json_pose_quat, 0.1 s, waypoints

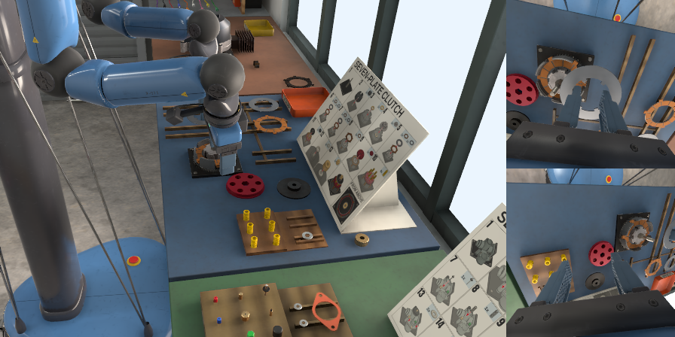R 358 -251 164, 3 35 -94, -22 92 34, 63. L 336 24 118, 0 0 -100, -6 100 0, 31. Base. Camera 295 -1065 697, 13 81 -57, 99 -13 4
{"right": {"position": [0.358, -0.251, 0.164], "rotation": [0.033, -0.105, 0.978, 0.176], "gripper": 0.063}, "left": {"position": [0.336, 0.024, 0.118], "rotation": [0.002, -0.031, 1.000, 0.002], "gripper": 0.031}, "base": [0.000, 0.000, 0.000]}

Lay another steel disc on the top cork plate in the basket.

{"right": {"position": [0.359, -0.251, 0.163]}, "left": {"position": [0.344, -0.001, 0.122], "rotation": [0.000, -0.035, 0.999, 0.000], "gripper": 0.034}}
